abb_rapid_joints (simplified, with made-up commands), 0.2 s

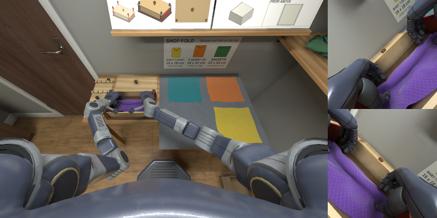R joints -16 33 -49 54 -24 -41 64, 557 132 38, 30 9 -95, 91 29 31, 29, tips 15 24 124, 21 68 125, 4 68 125, -13 69 122, -28 71 109. L joints -2 15 38 73 40 -55 -69, 555 303 38, 29 -8 -95, -91 27 -31, 31, tips 14 -23 123, 21 -69 125, 4 -69 125, -13 -69 122, -28 -71 109. Torso joints 660. Base. Head 0 60. Camera 100 1 725, 50 0 -87, 0 -100 0
T_ROB_R: MoveAbsJ [-16.1,32.9,-48.5,54.4,-24.3,-41.1,64.0], v10, fine, tool0;
T_ROB_R: g_MoveTo 29.2;
T_ROB_R: Set_thumb [14.9,23.7,123.6];
T_ROB_R: Set_index [20.9,67.6,125.4];
T_ROB_R: Set_middle [4.0,68.1,125.1];
T_ROB_R: Set_ring [-12.5,68.8,121.7];
T_ROB_R: Set_little [-27.8,70.5,109.3];
T_ROB_L: MoveAbsJ [-2.2,15.4,37.6,72.7,40.5,-54.7,-68.6], v10, fine, tool0;
T_ROB_L: g_MoveTo 30.5;
T_ROB_L: Set_thumb [14.3,-23.1,123.0];
T_ROB_L: Set_index [21.1,-68.6,125.0];
T_ROB_L: Set_middle [3.9,-68.7,125.2];
T_ROB_L: Set_ring [-12.8,-69.1,122.0];
T_ROB_L: Set_little [-27.7,-71.0,109.2];
Set_torso [660.3];
Set_base [0.0,0.0,0.0];
Set_head [0.1,60.1];

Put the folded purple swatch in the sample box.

T_ROB_R: MoveAbsJ [-16.1,32.7,-48.6,54.6,-24.4,-41.3,64.1], v20, fine, tool0;
T_ROB_R: g_MoveTo 43.2;
T_ROB_R: Set_thumb [14.9,13.0,124.3];
T_ROB_R: Set_index [21.0,71.7,125.3];
T_ROB_R: Set_middle [4.0,71.0,125.0];
T_ROB_R: Set_ring [-12.5,71.7,121.7];
T_ROB_R: Set_little [-27.8,74.3,109.3];
T_ROB_L: MoveAbsJ [-2.1,15.3,37.7,72.7,40.6,-54.9,-68.7], v20, fine, tool0;
T_ROB_L: g_MoveTo 42.2;
T_ROB_L: Set_thumb [15.2,-13.8,124.0];
T_ROB_L: Set_index [21.1,-71.1,125.1];
T_ROB_L: Set_middle [3.9,-71.1,125.2];
T_ROB_L: Set_ring [-12.8,-72.3,122.0];
T_ROB_L: Set_little [-27.7,-74.4,109.1];
